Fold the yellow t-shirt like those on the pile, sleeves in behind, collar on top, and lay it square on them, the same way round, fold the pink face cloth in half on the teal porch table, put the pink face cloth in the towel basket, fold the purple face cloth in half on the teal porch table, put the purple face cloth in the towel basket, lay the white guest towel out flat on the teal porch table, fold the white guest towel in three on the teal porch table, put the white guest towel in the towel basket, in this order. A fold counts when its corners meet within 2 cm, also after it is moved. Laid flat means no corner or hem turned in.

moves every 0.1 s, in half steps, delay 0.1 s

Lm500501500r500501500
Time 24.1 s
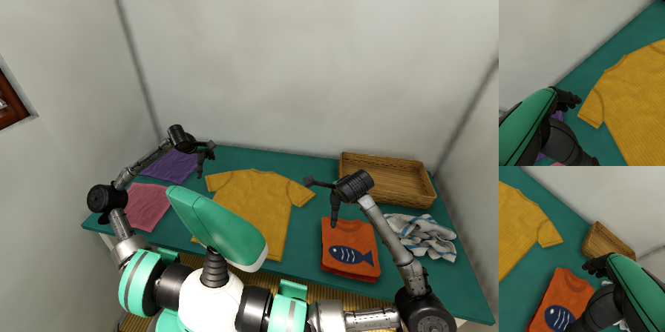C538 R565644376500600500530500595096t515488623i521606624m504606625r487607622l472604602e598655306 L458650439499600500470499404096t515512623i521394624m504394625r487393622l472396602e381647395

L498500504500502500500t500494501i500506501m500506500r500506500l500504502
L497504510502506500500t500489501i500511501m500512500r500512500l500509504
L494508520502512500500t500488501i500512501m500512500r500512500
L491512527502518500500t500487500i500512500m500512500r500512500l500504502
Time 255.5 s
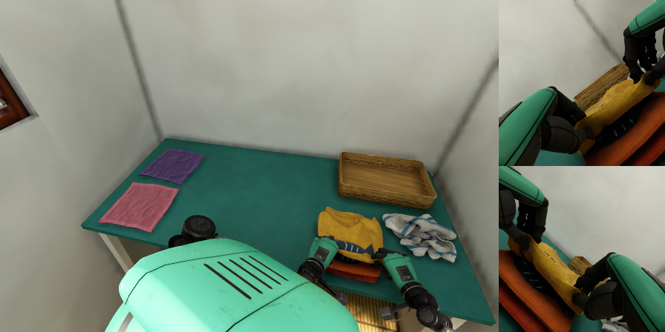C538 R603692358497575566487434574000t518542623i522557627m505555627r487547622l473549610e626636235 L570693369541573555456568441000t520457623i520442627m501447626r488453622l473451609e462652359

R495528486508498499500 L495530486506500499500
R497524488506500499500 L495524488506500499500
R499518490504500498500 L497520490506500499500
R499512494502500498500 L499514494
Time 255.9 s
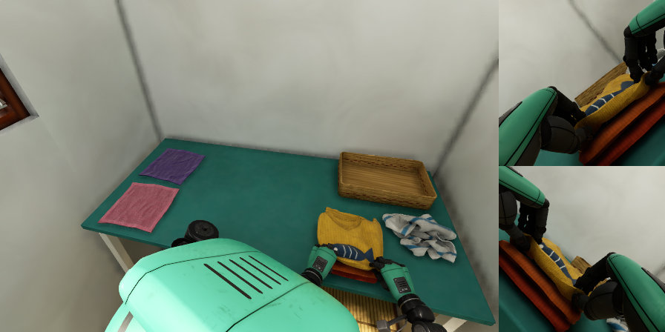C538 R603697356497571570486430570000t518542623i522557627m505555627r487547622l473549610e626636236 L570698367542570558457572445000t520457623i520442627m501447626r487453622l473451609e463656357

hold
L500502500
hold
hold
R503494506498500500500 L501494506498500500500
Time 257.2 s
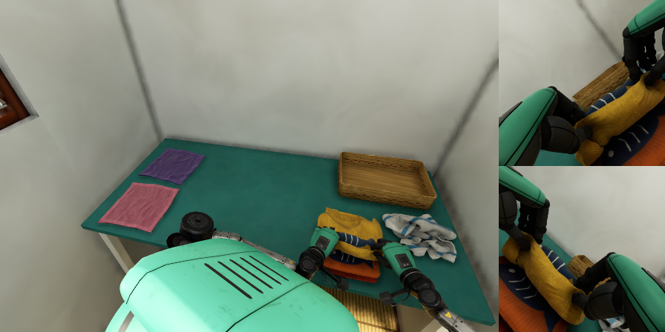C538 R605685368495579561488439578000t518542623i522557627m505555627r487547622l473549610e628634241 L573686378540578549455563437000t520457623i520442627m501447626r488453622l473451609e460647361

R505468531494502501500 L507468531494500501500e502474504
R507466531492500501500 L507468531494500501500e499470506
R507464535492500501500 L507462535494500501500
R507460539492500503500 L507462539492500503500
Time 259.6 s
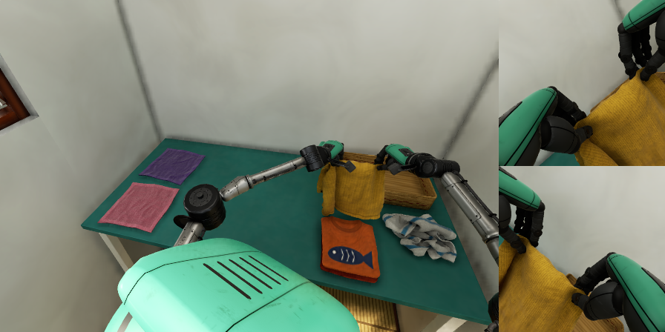C538 R613634416490589544492456589000t518542623i522557627m505555627r487547622l473549610e618614290 L580638425535588531451546426000t520457623i520442627m501447626r488453622l473451609e473620358

R500496500
hold
hold
hold
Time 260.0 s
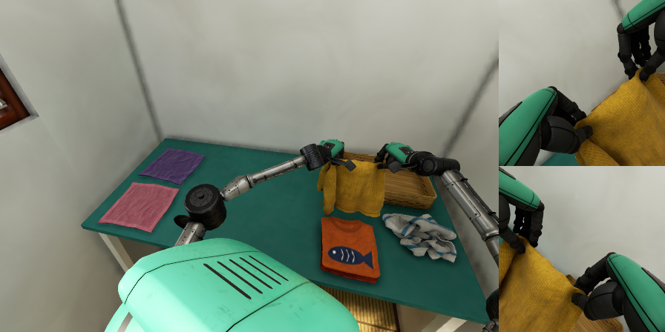C538 R613633416490589544492455589000t518542623i522557627m505555627r487547622l473549610e618614290 L580638425535588532451546426000t520457623i520442627m501447626r488453622l473451609e473620358

L500498500
R498500498
R496504496 L496502498
R495508493498500502500 L493508493
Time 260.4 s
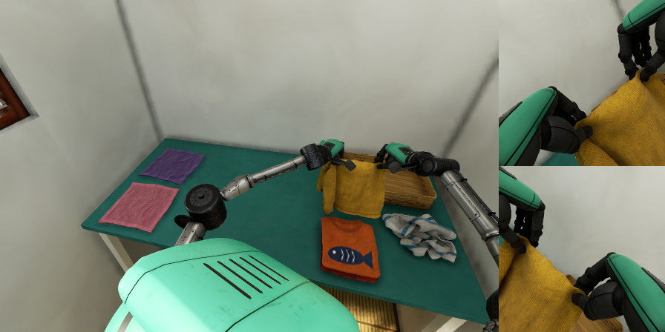C538 R613634416490589544492455589000t518542623i522557627m505555627r487547622l473549610e619614290 L580638425535588532451546426000t520457623i520442627m501447626r488453622l473451609e473620358

R491516491 L489516491
R489522487 L489520487498500500500
R489530483e510498481 L491526483e489506507
R492534479 L494530479e483508507
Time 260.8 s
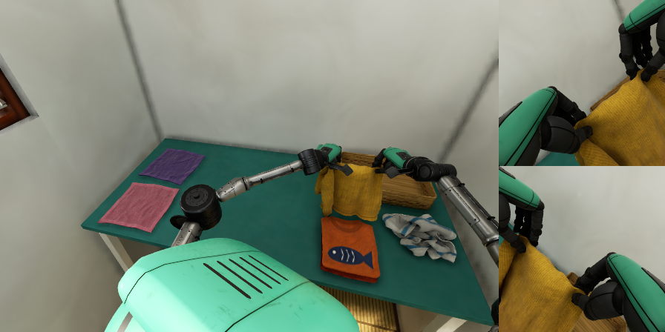C538 R611639414490590543492456590000t518542623i522557627m505555627r487547622l473549610e620614287 L578643423535588531451545425000t520457623i520442627m501447626r488453622l473451609e469621360

R494532475 L494532477
R500534474 L498536476
R506526474 L508526475
R511526471 L513524471
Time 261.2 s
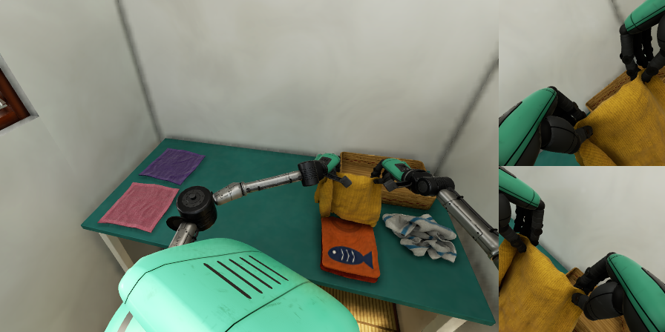C538 R611646408490590543492456589000t518542623i522557627m505555627r487547622l473549610e623616282 L578650418535588531452545425000t520457623i520442627m501447626r488453622l473451609e466624361

R513522467 L515522467
R513520463502500500500 L513520465502500500500
R509520463e514508459 L511518465504500500500
R507520463502500500500e512508461 L509516465
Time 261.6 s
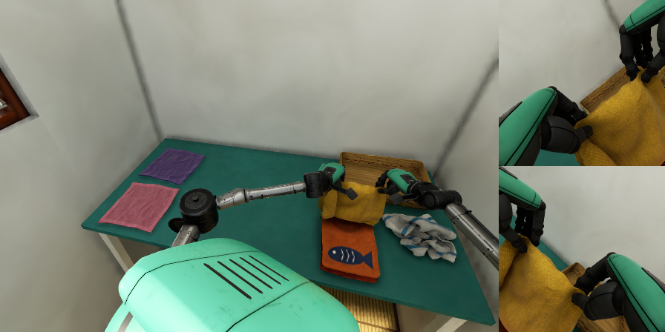C538 R613651401490589544492455589000t518542623i522557627m505555627r487547622l473549610e626619274 L581654411535588533451547426000t520457623i520442627m501447626r488453622l473451609e467626361

R503518462504500498500e512510461 L505516464502500498500
R499520462e508512459 L499518464504500498500
R493518463504500498500e510512461 L495518465504500498500
R491518463504500498500e506512460 L493518465504500498500
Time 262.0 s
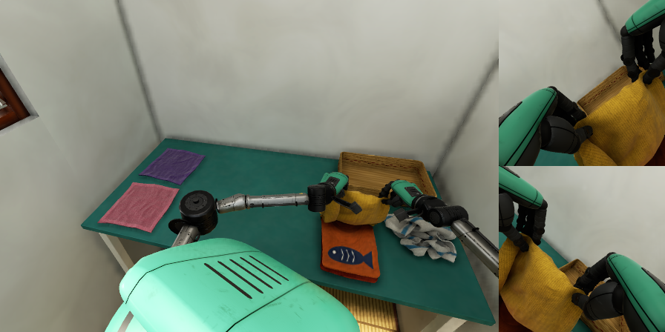C538 R614655393491588547492453588000t518542623i522557627m505555627r487547622l473549610e628621265 L581658403536587535452549427000t520457623i520442627m501447626r488453622l473451609e466628361

R491520463504500500500e506514460 L493518465504500498500
R491520463504500500500 L493518465504500498500
R489522465504498498500 L491522465504500500500e494506501
R487524465504498498500 L489522467504500500500e494504501
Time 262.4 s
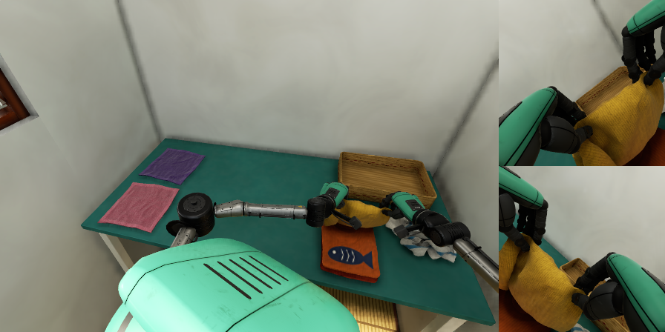C538 R612659385492586550491450586000t518542623i522557627m505555627r487547622l473549610e629625257 L580663396536585538453552429000t520457623i520442627m501447626r488453622l473451609e464631362

R487526467504500498500 L491520469504500498500
R489526469504500498500 L491526469504500498500
R489526471504500498500 L491526471504500498500
R489528471504500498500 L490526473504500498500
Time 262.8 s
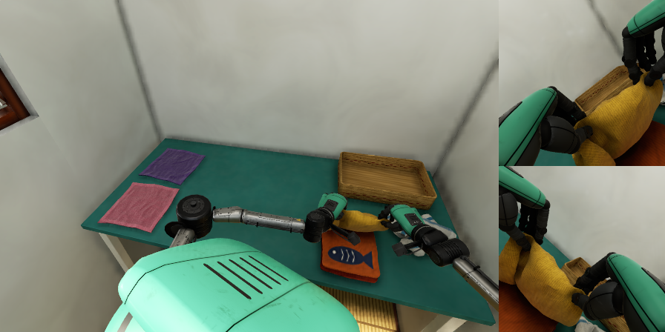C538 R610666378493584553490446584000t518542623i522557627m505555627r487547622l473549610e629628250 L577668388538583541453555431000t520457623i520442627m501447626r488453622l473451609e463634362

R489530471504500500500 L490526473504500498500
R491530471504500500500 L491528471504500500500
R491530471504500498500 L491530471504500500500e500512500
R490530473504500498500 L490528473506500499500e500512500
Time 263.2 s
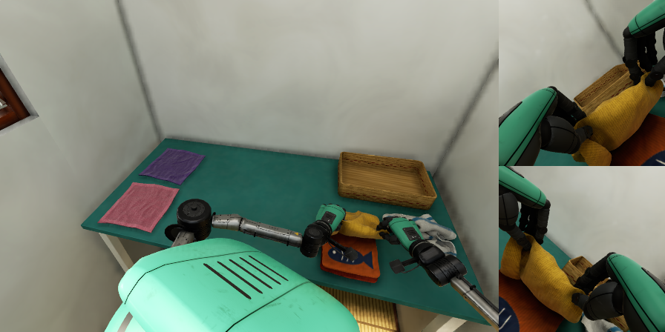C538 R608673372494583556490444582000t518542623i522557627m505555627r487547622l473549610e628632244 L575675383538581544454558433000t520457623i520442627m501447626r488453622l473451609e462637362

R490532473504500498500 L490530473506500499500e500516498
R490530473504500498500 L490530475504500498500e500518498
R490530473506500499500 L492532473504500498500e504520496
R490532475506500499500 L492532475506500499500e502522496
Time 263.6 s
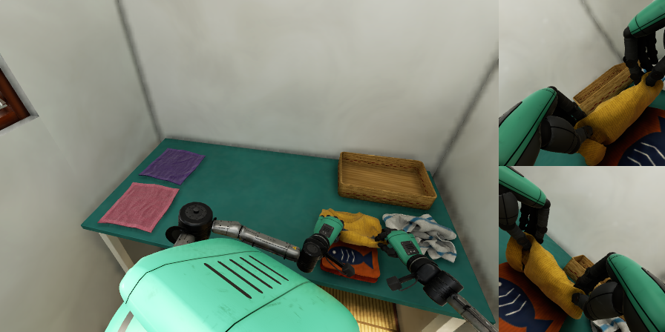C538 R606679367494581558489441580000t518542623i522557627m505555627r487547622l473549610e627634238 L574680378539579547455561435000t520457623i520442627m501447626r488453622l473451609e462641361

R490532477508500499500 L492532475506500499500e502520496
R490534477508500497500e492522481 L490532477508500499500e502520496
R490534479508500497500e493518483 L490534477508500497500e502522496
R490538477508500499500e495510488 L492534477508500497500e505522494
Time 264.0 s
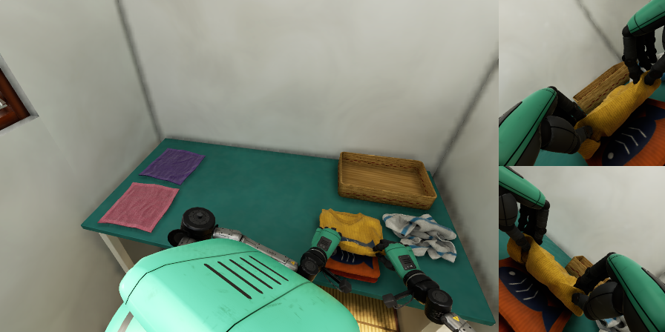C538 R604686362496578563488437577000t518542623i522557627m505555627r487547622l473549610e625639234 L572687373540576551456565438000t520457623i520442627m501447626r488453622l473451609e463646360

R490536479508500499500e497504494 L492536477506500499500e507524493
R490534479508500499500 L494534479506500499500e507522493
R493530483506500499500 L493532483506500497500e507520495
R495526486504498498500 L495526488506500499500
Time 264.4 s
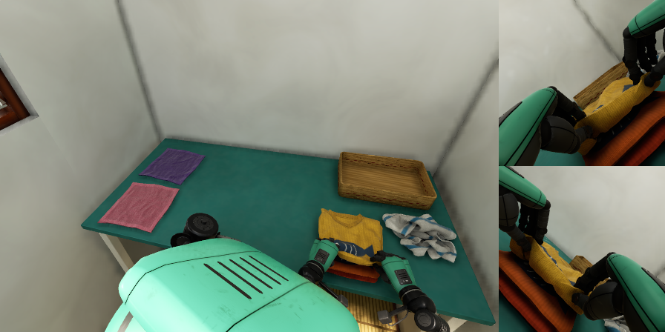C538 R603694358497574567488433574000t518542623i522557627m505555627r487547622l473549610e625639233 L571694369542572555457569442000t520457623i520442627m501447626r488453622l473451609e464650359

R497520490504498498500 L497520492504500498500i498530486
R499514494504500498500 L499514494504500498500
R498508498 L500506496502500500500
L500502498m504513493
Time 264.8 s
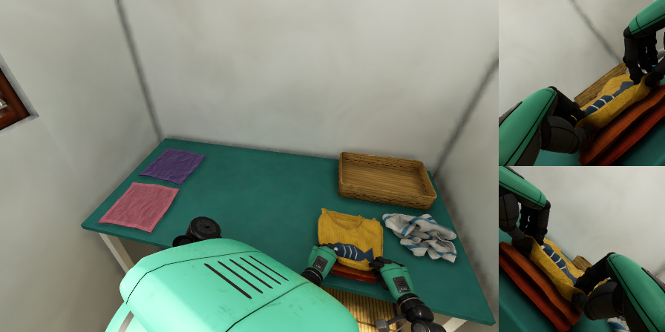C538 R602697356497573569487432572000t518542623i522557627m505555627r487547622l473549610e625638234 L570697367542571557457571444000t520457623i522443627m501447626r488453622l473451609e465653358

hold
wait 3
R500496502t503535479i497473487m499486492 L502496502t500465480i497529487m503512494
R500492504t501524489i498481492m499491495r500503500l499503500e503492506 L504492504t498477489i498520492m503508496r500497500l499497500
R497490506t498501499i499497497m500502498r501507499l499510500 L505488507t496499499i499502498m503497499r500492500l499489501
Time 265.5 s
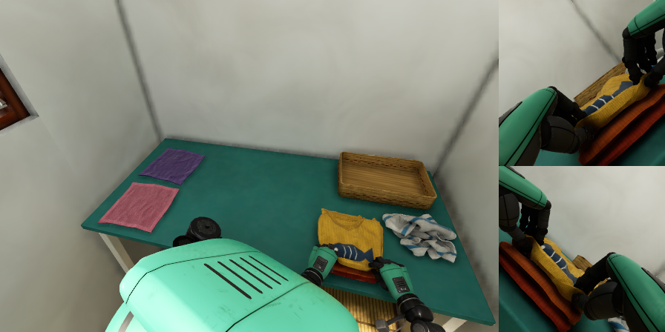C538 R602696357497573569487432572000t517542623i522557627m503555627r487547622l473549610e626638235 L571697368542571557457571444000t520457623i521442627m501447626r488453622l473451609e465652358

R497490508t498496501i499498498m502501498r500508500l500508500 L505488507t494504501m502498499r500492500l499494500
R497490508t497489501i498504498m501506498r500508500l500509500 L506490505t493511501i498495498m501493499r500490500l500491500
R497490508t498493501i499501499m500502499r500506501l500504500 L506488505t494507501i499500498m501498499r500496500l501497499
R497490508t499489500i499507500m500507500r500509500l500507500 L503490506t496511500i500494498m501493499r500493500l501493500
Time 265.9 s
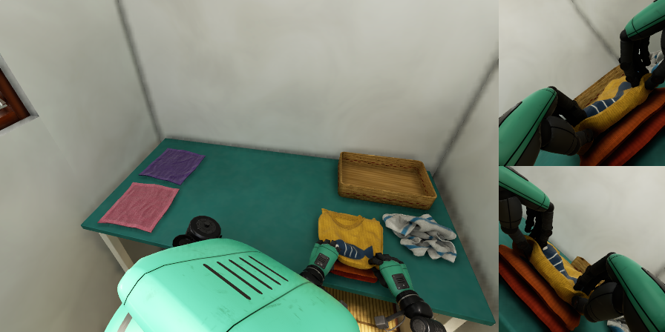C538 R602694358497573569487432572009t515535624i521559625m504559625r488556621l472560610e626637236 L572695369542571557457570443008t515465624i521441625m504441625r488442622l472441609e465651358

R497490506t500489500i500510500m500510500r500513500l500511500 L502490504t499511500i500491500m500490500r500491500l501491500
R495492491t500487500i500515501m500514501l500513500e499500490 L497492490t501513500i500486501m500486501r500488500l500487500
R490492475t500489500i500513500m500513500r500514500l500512500e492502473 L492494475t502512500i500486501m500486501r500486500l500487500
R487488463i500508500m500508500l500509499e486502459 L489490463r500489500l500489500
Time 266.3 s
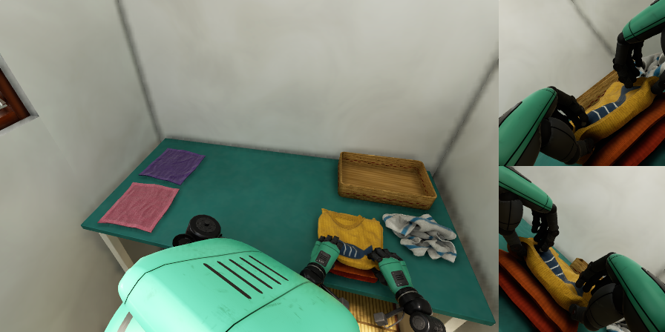C538 R600693357497573569487432572039t515520624i521574626m504574625r488572622l472574610e625637234 L571693367542571557457571443038t514480624i521427625m504427626r487429622l473427609e465651359

R488482461e482500452 L488482461
R491472471e486492459 L487472471
R495466484 L487466485
R497464490 L488462495e491480507
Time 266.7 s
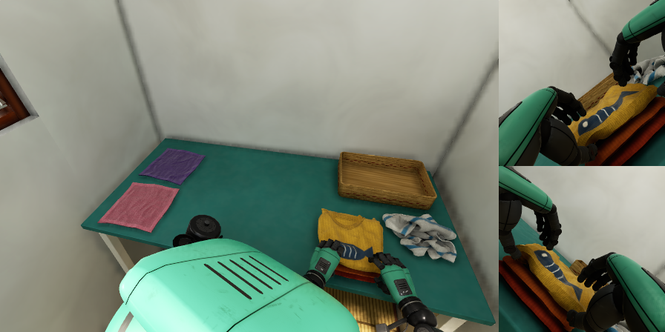C538 R599688351497573569487432572046t515517624i521577625m504577625r488578622l472579609e622636225 L569689361542571557457571444046t515484624i521423625m504422626r487422622l473421609e464650359

R501464494 L490464497e491478507
R505466507492502503500 L493466509492500503500e485478507
R510472519483502507500 L498468520484500505500e481478508
R508478523481500506500 L500474524481500506500
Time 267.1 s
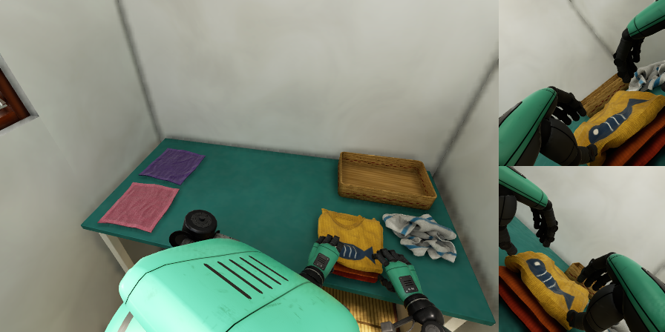C538 R600680351496577564489436576046t515517624i521577625m504577625r488578622l472579609e622632224 L567680362541575552456566440046t515484624i521423625m504422626r487422622l473421609e461645361

R508480521483500507500 L500480524484498505500
R508478519485500507500 L500478520486498505500
R506480519485500507500 L500480518486500505500
R507480517486500505500 L500480518486500505500
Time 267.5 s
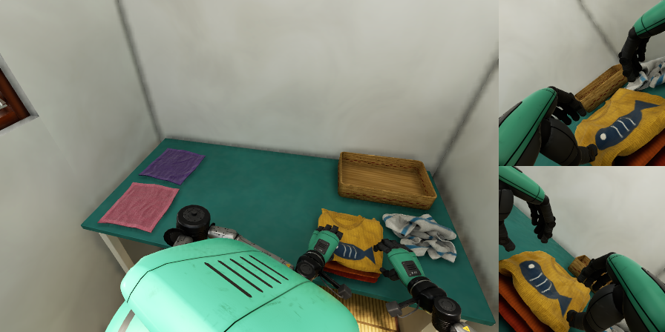C538 R601677355492582556491443582046t515517624i521577625m504577625r488578622l472579609e624623230 L567677366538581544454558433046t515484624i521423625m504422626r487422622l473421609e459642362

R509480517486500505500 L500480518486500505500
R506480519485500507500e501448534 L500478520486498505500
R506478521485502507500e496440540 L500478520486498505500
R508476521485502507500e488420549 L500478520484500505500
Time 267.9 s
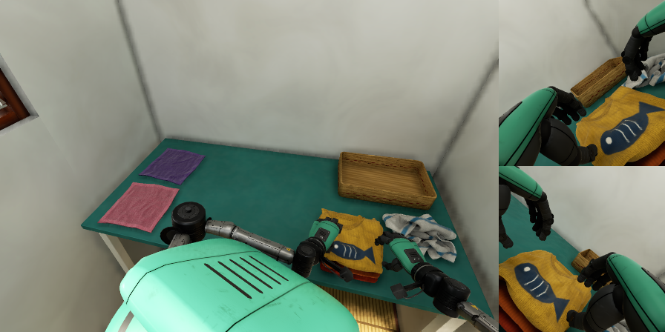C538 R602673358489588547494453588046t515517624i521577625m504577625r488578622l472579609e624611238 L567673370534587535453549426046t515484624i521423625m504422626r487422622l473421609e457639362

R508476525483500509500 L500476524482500504500
R504478524485500507500 L500476522484500505500
R499488514 L499488512
R502496502498500502500
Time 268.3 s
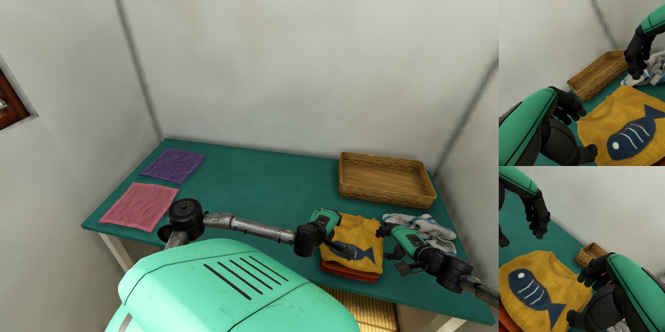C538 R603669363485592537496462593046t515517624i521577625m504577625r488578622l472579609e619594249 L567669374532592524452538421046t515484624i521423625m504422626r487422622l473421609e456636362

hold
hold
hold
hold
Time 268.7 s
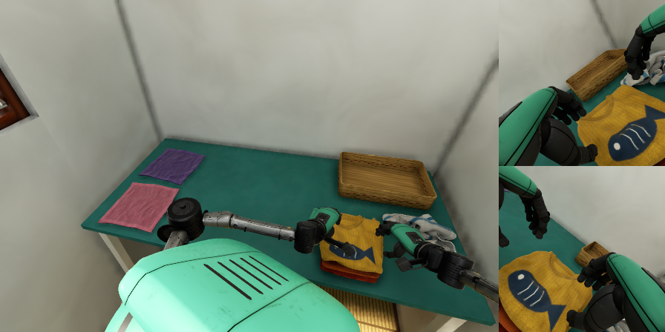C538 R604669362484592536496463593046t515517624i521577625m504577625r488578622l472579609e618593250 L567669374531592525452538421046t515484624i521423625m504422626r487422622l473421609e456636363

hold
R500498500
hold
Re505512494
R498500500502500500500e507514493
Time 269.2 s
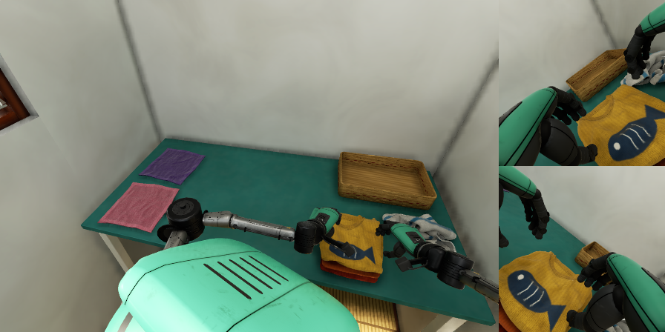C538 R604668363485592536496463593046t515517624i521577625m504577625r488578622l472579609e618593250 L567669374531592525452538421046t515484624i521423625m504422626r487422622l473421609e456636363

Re507516491
R500498500 L500498500
Re502504498
hold
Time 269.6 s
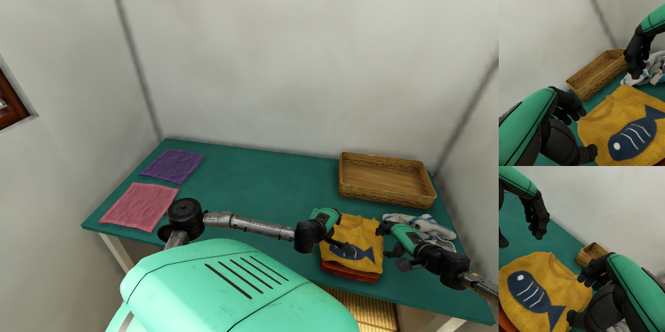C538 R604668363485592537496462592046t515517624i521577625m504577625r488578622l472579609e619595248 L567668374531592525452538421046t515484624i521423625m504422626r487422622l473421609e456636363

hold
Re502506498
Re502508496
R498498500e504510496
Re507512493
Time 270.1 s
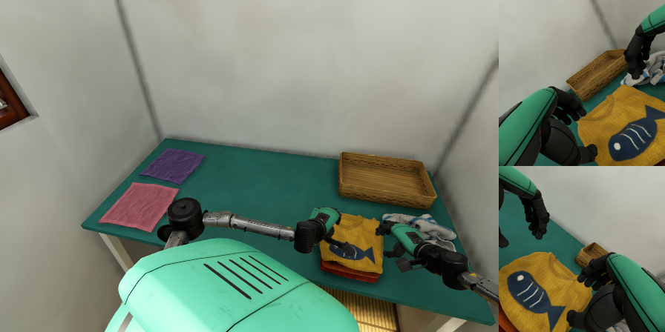C538 R604669363484592537496462592046t515517624i521577625m504577625r488578622l472579609e619596248 L567669374531592525452538421046t515484624i521423625m504422626r487422622l473421609e456636363

hold
R500498500500500500500
R500500500
hold
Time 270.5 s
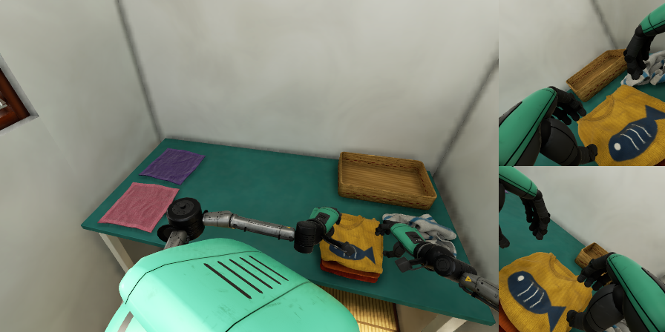C538 R604669362485592537496462593046t515517624i521577625m504577625r488578622l472579609e620597248 L567668374531592525452538421046t515484624i521423625m504422626r487422622l473421609e456636363

hold
R500498500
R504494502502500500500
R510488505506502501500
R519480508512506499500
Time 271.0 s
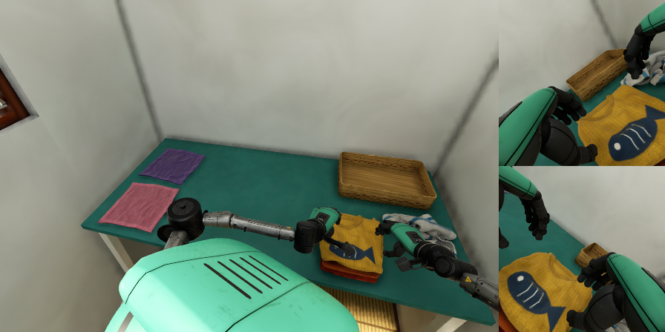C538 R604668363484591537496462592046t515517624i521577625m504577625r488578622l472579609e620598247 L567669374531592525452538421046t515484624i521423625m504422626r487422622l473421609e456636363

R529472513516508499500
R539466516518510500500
R549458516522512498500
R557454515526516498500e510536475
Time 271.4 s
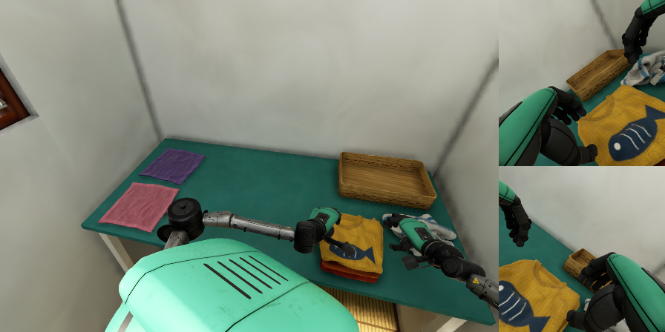C538 R611661366488586549502451587046t515517624i521577625m504577625r488578622l472579609e622602243 L567669374531592525452538421046t515484624i521423625m504422626r487422622l473421609e456636363

R565452516528520499500e512544475
R573454513526524496500e512550481
R579460511522528496500e512552483
R583468510520530498500e511556489
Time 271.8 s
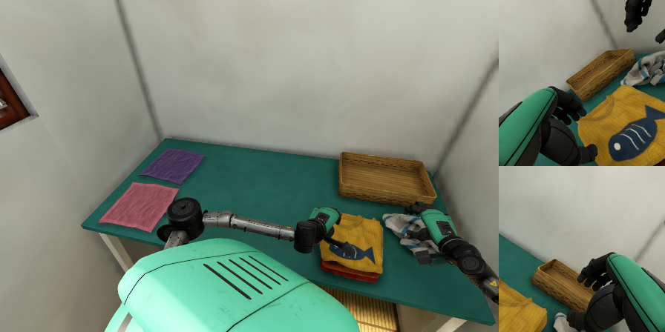C538 R626651370498575567513434574046t515517624i521577625m504577625r488578622l472579609e624613238 L567669374531592525452538421046t515484624i521423625m504422626r487422622l473421609e456636363

R586478506516532497500e511558493
R582494505508532501500e512562505
R574506507500532502500e511562511
R559522509491528505500e510562523
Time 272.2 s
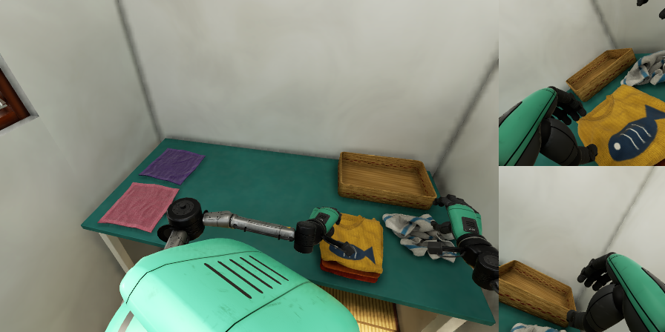C538 R645647372514568572530428563046t515517624i521577625m504577625r488578622l472579609e627625239 L567668374531592525452538421046t515484624i521423625m504422626r487422622l473421609e456636363

R539534516485520509500e509560529
R518542522479512510500e507556535
R493544528473502510500e506546545
R469546533471492509500e505536553
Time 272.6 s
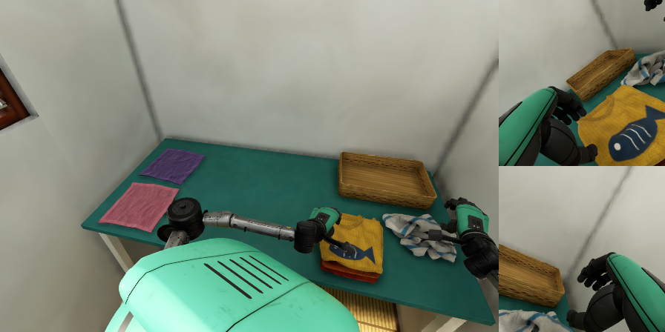C538 R652657377516579559543441568046t515517624i521577625m504577625r488578622l472579609e628637246 L567669374531592525452538421046t515484624i521423625m504422626r487422622l473421609e456636363

R450540538471482509500e503530555 Le500494500
R438532537471476507500e501522556
R431524532471472507500e499516556
R432520524471472509500e497510554
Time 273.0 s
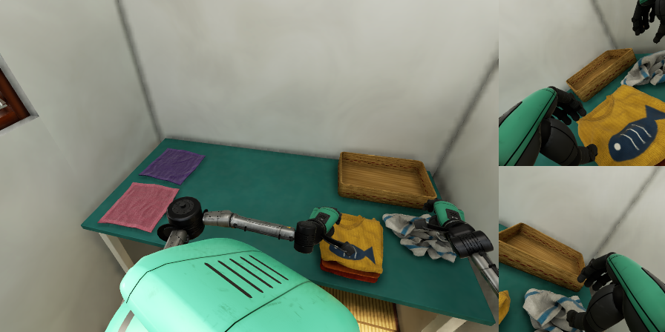C538 R641664383505590544536457583046t515517624i521577625m504577625r488578622l472579609e628642258 L567669374531592525452538421046t515484624i521423625m504422626r487422622l473421609e456636363

R445514511469476513500e498498548
R464512499468486515500e496496540
R481508488473494514500e497496528
R491504485479498512500e498492518
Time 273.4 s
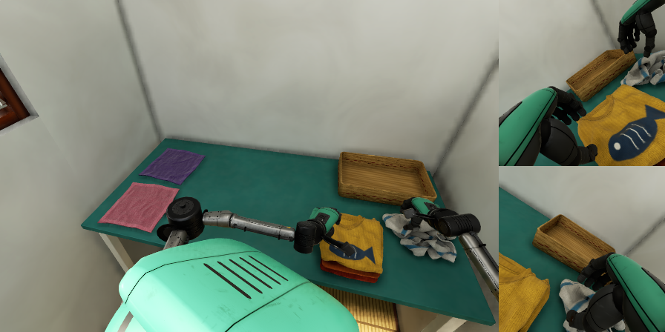C538 R629668383490597520526483595046t515517624i521577625m504577625r488578622l472579609e628642267 L567669374531592525452538421046t515484624i521423625m504422626r487422622l473421609e456635363

R497504486483500509500e499494512
R499500492489502505500e499496508
R498500496494500503500e500498504
Re500498502
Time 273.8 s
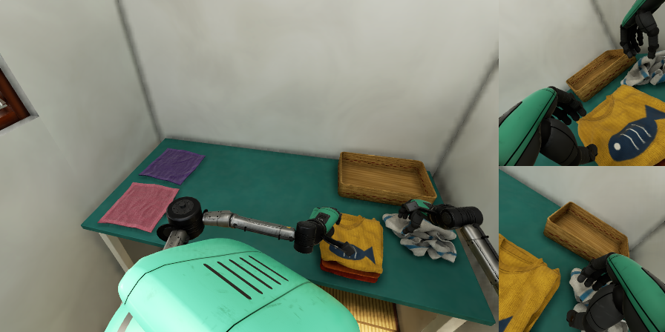C538 R629669381485598511526493596046t515517624i521577625m504577625r488578622l472579609e627641269 L567669374531592525452538421046t515484624i521423625m504422626r487422622l473421609e456635363

R500498500500500500500
hold
hold
R500504500t500495500i500505500m500505500r500505500l501505500 L495502508498498502500t500505500i500495500m500495500r500494500l500495500
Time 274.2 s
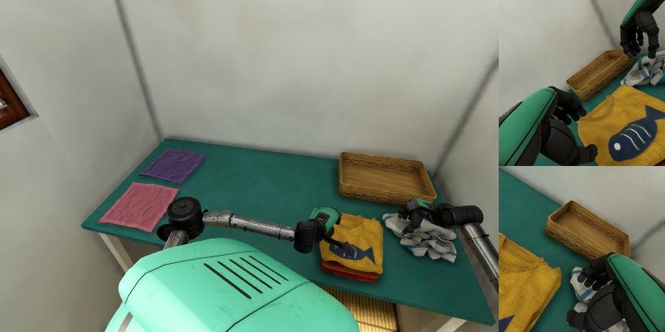C538 R629668381485598511526493596046t515517624i521577625m504577625r488578622l472579609e627641269 L567669374531592525452538421046t515484624i521423625m504422626r487422622l473421609e456635363

R502506502t500493500i500507500m500507500r500507500l501504501 L490504517494494501500t500507500i500493500m500493500r500493500l500496500
R502510504498502500500 L486506527492492501500l500496500
R502514504l500503500 L483510535490490503500l500496500
R502520504l500503500 L478514544488488503500
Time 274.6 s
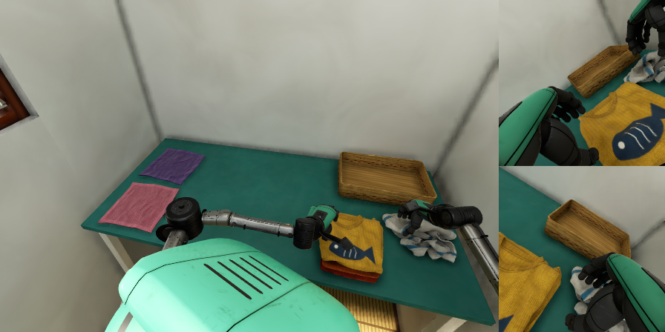C538 R629671382485598510527494596059t514510624i521584625m504584625r488585622l473584610e627641270 L564670379529594521455532417060t515490624i521416625m504416626r487416622l473415609e454636363

R502524504500502500500 L475516550486484505500
R501526506498504500500l500501500 L473518552484482505500
R501528506 L475522552483480507500
R501528506498502502500 L480524546481480506500e506498501
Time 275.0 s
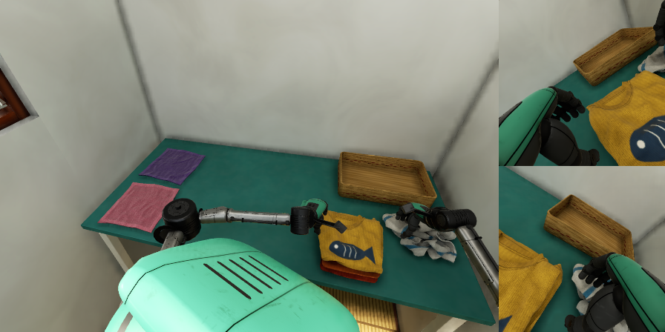C538 R629677383485598510529495596059t514510624i521584625m504584625r488585622l473587609e627643271 L558675390523596513466520408060t515491624i521416625m504415626r487415622l473413609e453637363

R503530506498502502500 L486526539482480504500
R503534508498504500500 L491534535484482505500
R503538508496504500500 L495544532488486505500
R501542508 L499552528490488503500
